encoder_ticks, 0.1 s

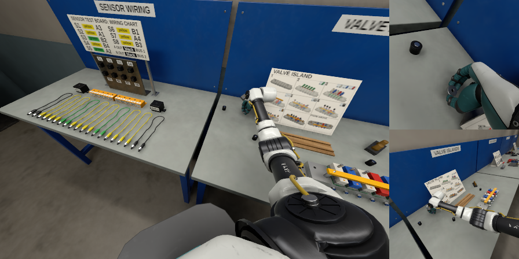R joints 41 41 58 31 -65 0, 559 -605 22, 0 0 -100, 93 -36 0, 17, tips 15 32 123, 23 65 125, 6 63 124, -10 40 62, -21 40 56. Torso joints 332. Base. Head -23 46. Camera 89 -38 571, 61 -27 -74, -39 -92 1
2512,2512,2704,2406,1311,2050,17,15,32,123,23,65,125,6,63,124,-10,40,62,-21,40,56,332,0,0,2048,1786,2566

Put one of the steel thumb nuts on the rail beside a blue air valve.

2525,2525,2736,2408,1269,2060,2,17,44,119,22,58,123,6,58,122,-10,40,59,-21,40,54,332,0,0,2048,1786,2566
